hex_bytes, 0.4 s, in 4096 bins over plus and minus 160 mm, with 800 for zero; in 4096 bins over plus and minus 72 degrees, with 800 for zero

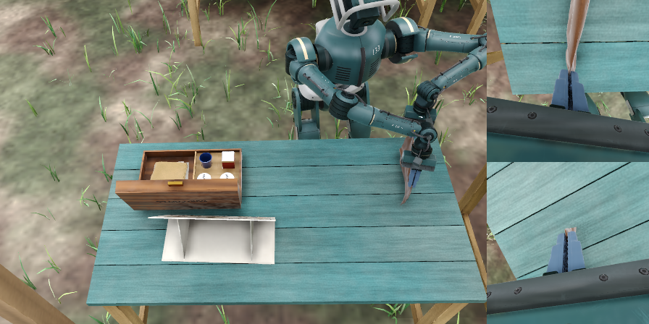R 561 1415 886, -9 90 -42, -97 2 24, 3. L 615 1411 1115, -3 99 -17, -97 1 24, 3. Base. Camera 1558, -4 82 58, 100 4 0

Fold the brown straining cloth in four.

781B169298B37B884AF4F7D3B189458C07BB81FF54800800800
